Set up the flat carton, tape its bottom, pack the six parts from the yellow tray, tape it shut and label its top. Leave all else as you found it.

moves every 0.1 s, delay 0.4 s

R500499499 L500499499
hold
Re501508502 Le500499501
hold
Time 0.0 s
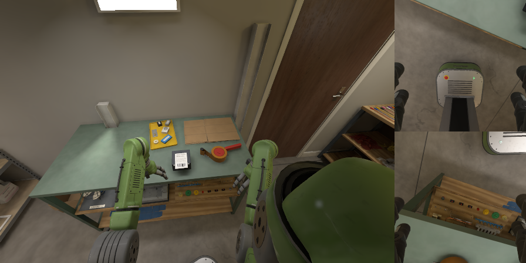C544 R568671340500600500411500455126t518426647i518574647m482574647r482426647e543628270 L445670342500600500589500545126t518574647i518426647m482426647r482574647e450623266 E473543

hold
L499499498
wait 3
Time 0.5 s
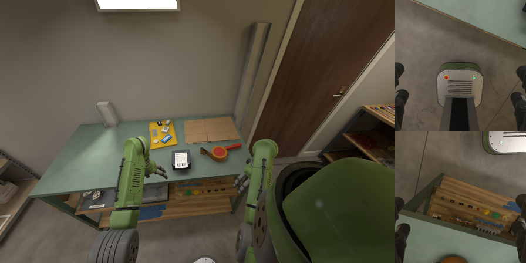C544 R568670340500600500411500455126t518426647i518574647m482574647r482426647e543629270 L445669342500600500589500545126t518574647i518426647m482426647r482574647e450622267 E473543

B501499499
B506495495
B513487489
B521479483
B528472478
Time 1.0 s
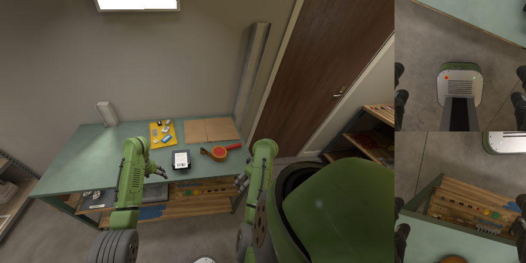C544 R568670340500600500411500455126t518426647i518574647m482574647r482426647e543629270 L445669342500600500589500545126t518574647i518426647m482426647r482574647e450622266 E473543

B534467473
B539461468
B542457464
B545454462
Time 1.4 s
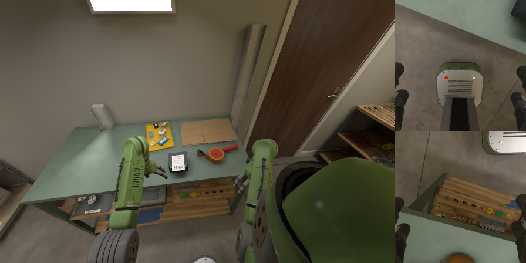C543 R568669342500600501411501455126t518426647i518574647m482574647r482426647e545629273 L445669343500600500589499545126t518574647i518426647m482426647r482574647e451622270 E473543

B546452461
B546452461
B545453461
B544455463
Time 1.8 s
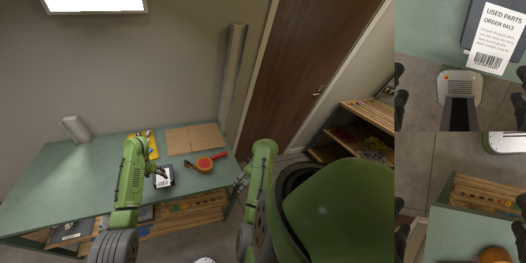C544 R568670340500600500411500455126t518426647i518574647m482574647r482426647e544629270 L445669342500600500589500545126t518574647i518426647m482426647r482574647e451622267 E473543

B541459466
B536464470
R498498496 B530470475
B524476480
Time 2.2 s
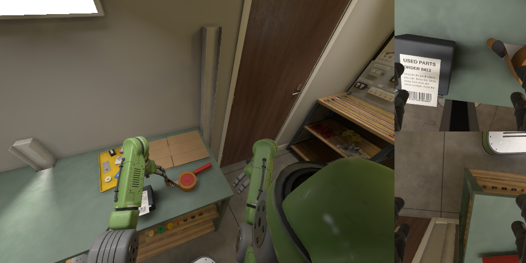C544 R568670340500600500411500455126t518426647i518574647m482574647r482426647e544629270 L445669342500600500589500545126t518574647i518426647m482426647r482574647e450622266 E473543

B517484486
B509491492
hold
hold
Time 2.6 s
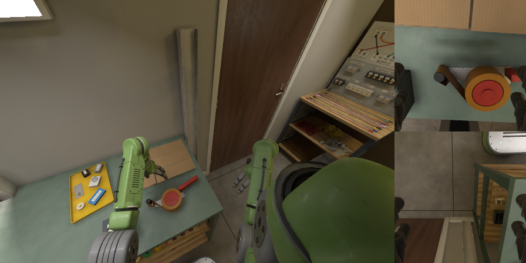C544 R567671339500600499411500455126t518426647i518574647m482574647r482426647e543629268 L445670341500600499589501545126t518574647i518426647m482426647r482574647e450622264 E473543

hold
hold
hold
hold
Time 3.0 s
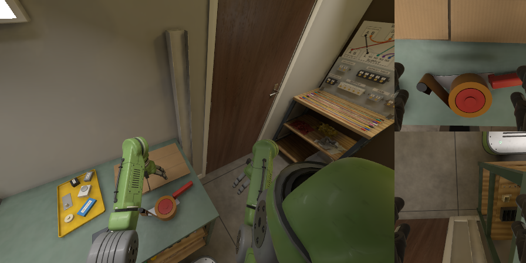C544 R567670339500600500411500455126t518426647i518574647m482574647r482426647e543629268 L445669341500600499589500545126t518574647i518426647m482426647r482574647e449622264 E473543

hold
hold
hold
hold
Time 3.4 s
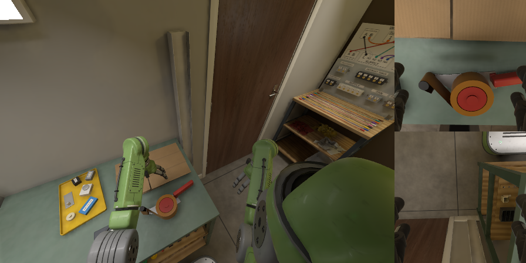C543 R568670340500600500411500455126t518426647i518574647m482574647r482426647e544629271 L445669342500600500589500545126t518574647i518426647m482426647r482574647e450622267 E473543

E507502
E530510
E560520
E585528
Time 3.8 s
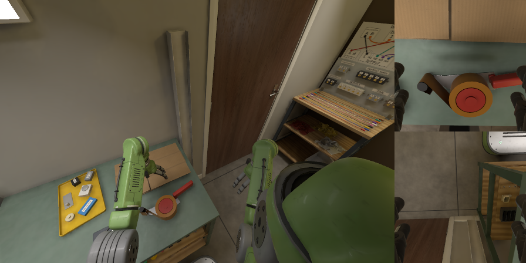C544 R568670340500600500411500455126t518426647i518574647m482574647r482426647e543629270 L445669342500600500589500545126t518574647i518426647m482426647r482574647e450622266 E473543

E592530
E576525
hold
hold
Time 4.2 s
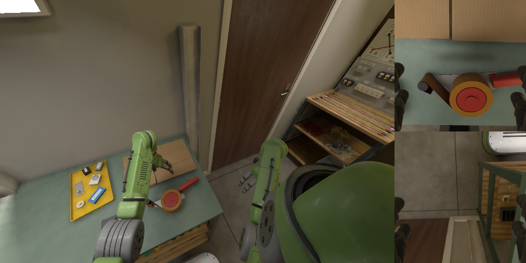C545 R578670333500600500406500465126t518426647i518574647m482574647r482426647e547629266 L457669348500600500593500535126t518574647i518426647m482426647r482574647e454621272 E479545

hold
hold
hold
hold
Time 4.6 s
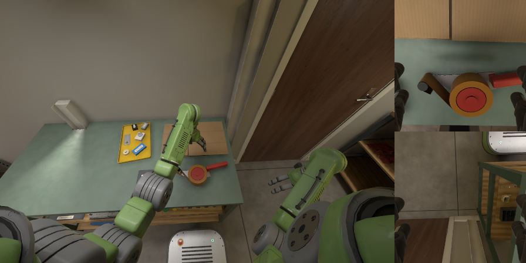C552 R608668304500600500400500498126t518426647i518574647m482574647r482426647e556627251 L497667358500600500600500502126t518574647i518426647m482426647r482574647e470619287 E499552

hold
R498502513501507503500t500504500i500496500m500496500r500504500 L478496521508496505500t500495500i500505500m500505500r500495500
R497505527502514506500t500510500i500490500m500490500r500510500 L457492542516492511500t500490500i500510500m500510500r500490500
R496506532501516506500t500512500i500489500m500489500r500511500 L449490550519490513500t500488500i500512500m500512500r500488500
R495505531501516506500t500510500i500489500m500489500r500511500 L448489550519490513500t500490500i500511500m500511500r500489500
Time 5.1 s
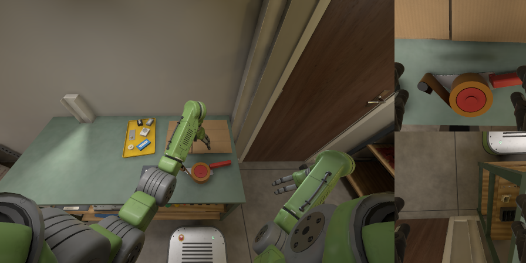C552 R609668301500600500400500500126t518426647i518574647m482574647r482426647e556627250 L500667358500600500600500500126t518574647i518426647m482426647r482574647e471619288 E500552

R494504530502516507500t500507500i500489500m500489500r500511500 L446484548520491513500t500493500i500511500m500511500r500489500
R493503529502516507500t500505500i500489500m500489500r500511500 L446479544520492513500t500495500i500511500m500511500r500489500
R492501528501516507500t500505500i500489500m500489500r500511500 L446475541521493513500t500495500i500511500m500511500r500489500
R492500528500516507500t500506500i500489500m500489500r500511500 L446472540522493513500t500494500i500511500m500511500r500489500
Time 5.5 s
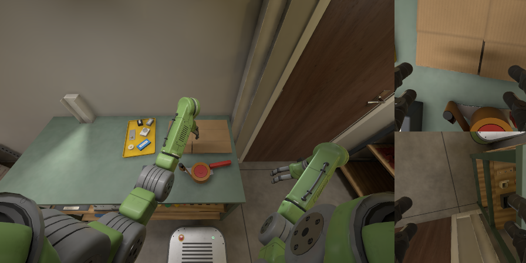C552 R608670312492600502402492519109t518438647i518563647m482563647r482437647e561625255 L483664376484597520598514513109t518562647i518438647m482438647r482562647e469620291 E500552

R491499528499516507500t500507500i500489500m500489500r500511500 L447469539522494512500t500493500i500511500m500511500r500489500
R490498528499516507500t500508500i500489500m500489500r500511500 L448464538522495512500t500492500i500512500m500512500r500488500
R490496527499516508500t500509500i500496500m500496500r500504500 L449461535522496513500t500491500i500505500m500505500r500495500
R489495526498515508500t500509500i500495500m500495500r500505500 L450458533523497513500t500491500i500505500m500505500r500495500
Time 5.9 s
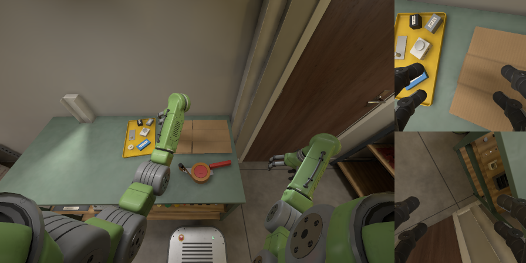C552 R605671325482598505411482542088t518445647i518549647m482549647r482451647e566622262 L460655396464583543592525530088t518555647i518451647m482451647r482549647e466620295 E500552

R488495526497515508500t500509500 L451454531523499513500t500491500
R488494525497515508500t500500499i500498499m500498499r500502499 L454451528523501513500t500499499i500504499m500504499r500496499
R487493525496515508500t500506499i500487498m500487498r500513498 L458447528525503513500t500491499i500517497m500517497r500483497
R487492524495515508500t500503500i500499500m500499500r500501500 L464444528526506512500t500499500i500501500m500501500r500499500
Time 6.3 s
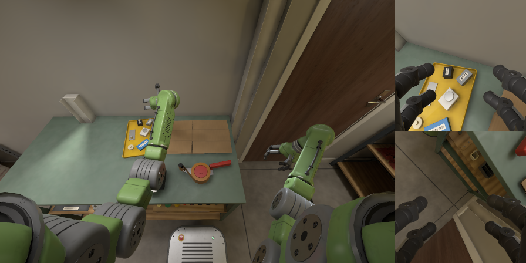C552 R601671338473596508427474563068t518456647i518539647m482539647r482461647e571617270 L438639412447558562585529545066t518544647i518462647m482462647r482538647e461620299 E500552

R486491524495515508500t500506499i500493499m500493499r500507499 L475441529527512510500t500490499i500509499m500509499r500491499
R486490523495514507500t500501501i500505501m500505501r500495501 L487439530528519509500t500501500i500492501m500492501r500508501
R486489522495514507500t500500501 L501439527527527509500
R486489520494513508500t500499500 L512443521524532508500t500503501
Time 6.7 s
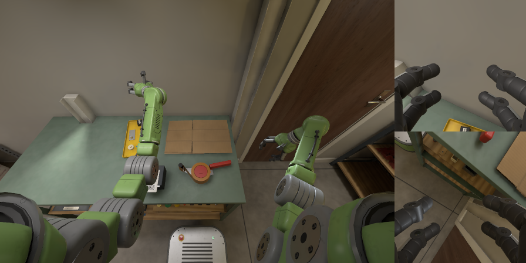C552 R596668350463593509446471579053t518462646i518531646m482531646r482469646e575612278 L419617426441524577580527553048t518536646i518472645m482472645r482528645e455620302 E500552

R489490515495510506500i500502500m500502500r500498500e504494515 L515458511518527506500e486484504
R493493509497506504500 L515475501511519504500
R495495505498505503500 L517483498507517504500e491450499
R495495505498505502500e501500506 L523484496505519504500e492462499
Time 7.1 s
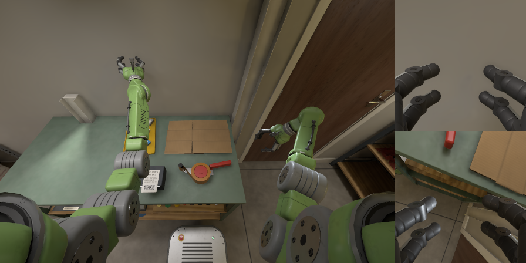C552 R589664360455589510468473591054t518464647i518534647m482534647r482466647e577607286 L417591440468485593591521535053t518535646i518466646m482466646r482534646e447618305 E500552

R495496505498504502500e501502507 L522491497503518503500e493483505
R495496506498504503500 L518491500503516502500e493490509
R491492510496506504500e502495510 L528495496501523505500e490490509
R486489515494510506500e502497514 L545503488497535508500
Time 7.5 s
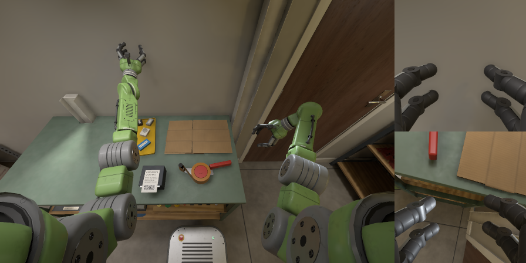C552 R586662364450586510479477595055t518464646i518536647m482536647r482465647e579604290 L425580441496470595597523512054t518535647i518465646m482465646r482535646e442604305 E500552

R484486518492512507500e502496517 L552519482490539512500
R483484518491513508500e502493518 L549535478484535516500
R483484517491513508500 L538550476478528520500
R482483516490513507500e500490517 L527557476475523522500
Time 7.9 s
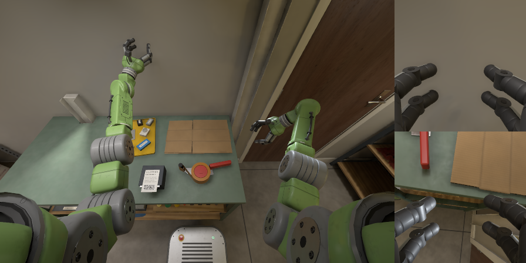C552 R583659369447584509488481598055t518464646i518536647m482536647r482464647e579603294 L438577441527468591594529482054t518535647i518465646m482465646r482535646e439598307 E500552

R482482515490512507500e500494517 L514561474472518523500
R482481515490512508500e500495517 L502562471471513524500
R481481514489512508500 L490560468470510525500
R481481513489511507500e499490516 L480556466470507525500
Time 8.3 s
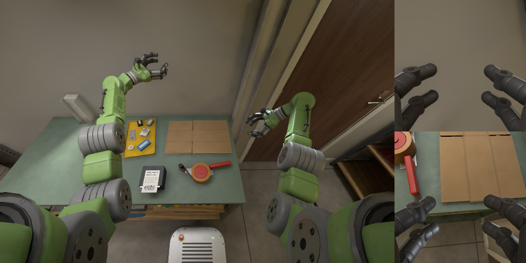C552 R576654377439579509508495600055t518464646i518536647m482536647r482464647e580601301 L458596431570502572566536434054t518535647i518465646m482465646r482535646e435589311 E500552

R481481513489511507500e498491515 L470549464470503525500
R481481512489511507500e498492514 L463545462470501526500
R486484508492508506500e498494511 L471530471478501520500
R493493502496504503500 L487513485490500510500
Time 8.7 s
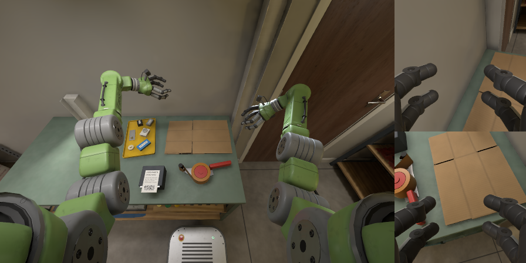C552 R567645384432573508526514596055t518464646i518536647m482536647r482464647e580597307 L458624418571553546542521411054t518535647i518465646m482465646r482535646e434584314 E500552

hold
hold
hold
hold
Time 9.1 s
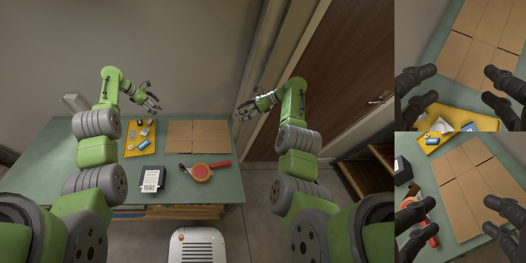C552 R561638389427568507536530589055t518464646i518536647m482536647r482464647e579593312 L445641405551584520537500407054t518535647i518465646m482465646r482535646e433580318 E500552

hold
R499499497 L500499497
hold
R500498497 L501499497
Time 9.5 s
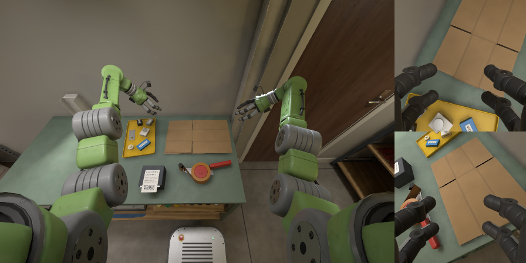C552 R561638389427568507536530588055t518464646i518536647m482536647r482464647e578593312 L444641405549585519537500407054t518535647i518465646m482465646r482535646e433580318 E500552

hold
hold
hold
R499502498 L500502498e500504502
R499507498e500508502 L500507497e500510502
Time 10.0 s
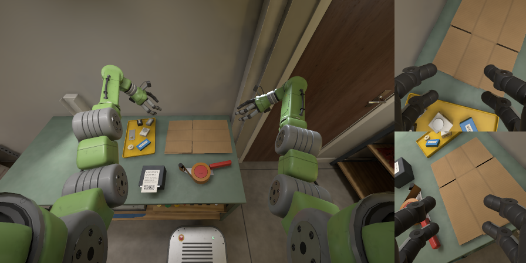C552 R561638389427568507536530588055t518464646i518536647m482536647r482464647e579594311 L445641405549585519537500407054t518535647i518465646m482465646r482535646e434580317 E500552

R499513498e500513502 L500514497e500516502
R500518498e500518502 L500518498e500519503
R500523498e500522502 L500523498e500522503
R500527498e500524502 L500527498e500525503
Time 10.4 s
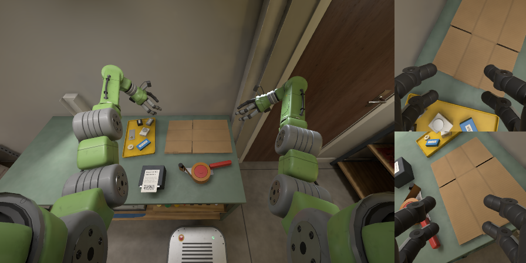C552 R561638389427568507536530588055t518464646i518536647m482536647r482464647e579593312 L445641405549585520537500407054t518535647i518465646m482465646r482535646e434580317 E500552

R500527498e500524502 L500527498e500526503
R500523498e500523502 L500523498e500523503
R499521498e500522502 L500521498e500522502
R499521498e500522502 L500521497e500522502
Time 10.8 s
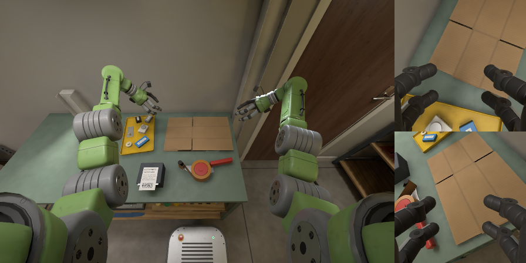C552 R561638389427568507536530588055t518464646i518536647m482536647r482464647e579592312 L445641405549585519537500407054t518535647i518465646m482465646r482535646e434580317 E500552

R499521498e500521503 L500521497e500522502
R500520498e500520502 L500520498e500521503
R500520498e500520502 L500521498e500521503
R500520498e500520502 L500520498e500520503
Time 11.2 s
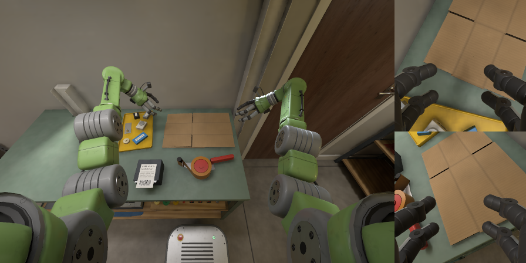C552 R561639389427568507536530588055t518464646i518536647m482536647r482464647e579593311 L445642405549585519537500407054t518535647i518465646m482465646r482535646e434581317 E500552

R500519498e500520502 L500519498e500520502
R500519498e500520502 L501519498e500520502
R499520498e500520502 L501519498e500520502
R499519499e500519502 L500519498e500520503
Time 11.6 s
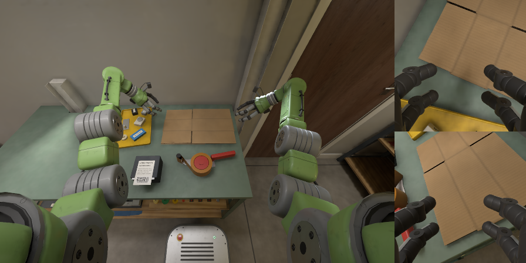C552 R561639389427568507536530588055t518464646i518536647m482536647r482464647e579593312 L445643405549585519537500407054t518535647i518465646m482465646r482535646e434581318 E500552

R499520498e500519502 L500520498e500520503
R500518498e500518502 L500518498e500519502
R500513498e500516502 L500513498e500516502
R500507498e500511502 L500507498e500511502
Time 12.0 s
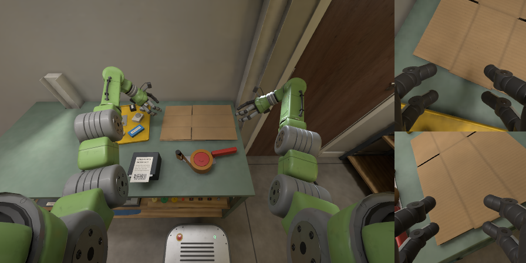C552 R561639389427568507536530588055t518464646i518536647m482536647r482464647e579593312 L445642405549585520537500407054t518535647i518465646m482465646r482535646e434581318 E500552

hold
hold
hold
hold
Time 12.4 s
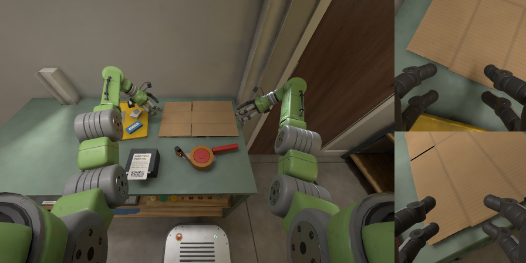C552 R561639389427568507536530588055t518464646i518536647m482536647r482464647e579594312 L445642405549585519537500407054t518535647i518465646m482465646r482535646e434581317 E500552

hold
R497514496501500500500e500500502 L501514494e501517498
R495528493e499501500 L502527491e502532495
R495527493 L503527493e502529497
R497516496e499507499 L503516497e502516500
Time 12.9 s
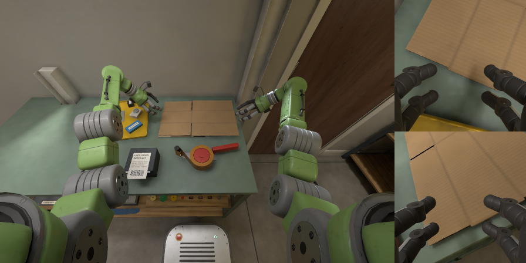C552 R561638389427568507536530588055t518464646i518536647m482536647r482464647e579594312 L445641405549585520537500407054t518535647i518465646m482465646r482535646e434582318 E500552

L502508498
R500500499
R500500498
hold
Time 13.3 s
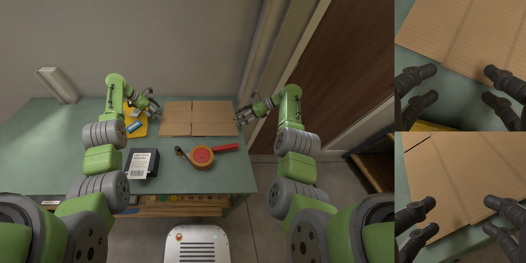C552 R559646387427567508536529589055t518464646i518536647m482536647r482464647e578595310 L445649403549585519537500407054t518535647i518465646m482465646r482535646e434591316 E500552

L500500498
R499501499 L500502498
R499504499 L500504498
R500505498 L500505499
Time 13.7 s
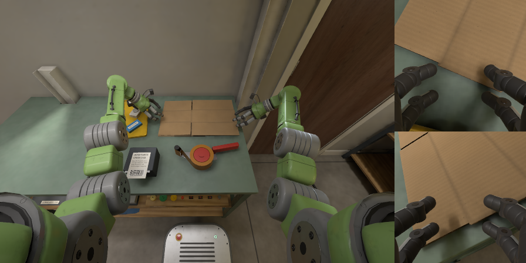C552 R559648387427568508536529589055t518464646i518536647m482536647r482464647e578595310 L446651403549585520537500407054t518535647i518465646m482465646r482535646e435592316 E500552

R500505498e501500502 L500505499e500506502
R499505498 L501504498
R500499498 L500499498
hold
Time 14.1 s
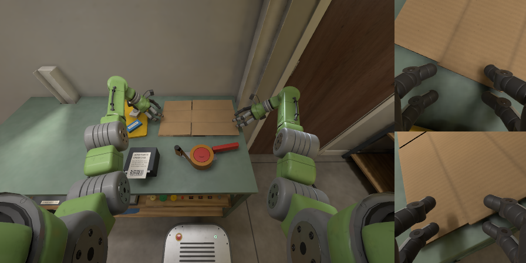C552 R559649387427568508536529589055t518464646i518536647m482536647r482464647e578596310 L446652403549585520537500407054t518535647i518465646m482465646r482535646e435592316 E500552

R499499499
hold
hold
hold
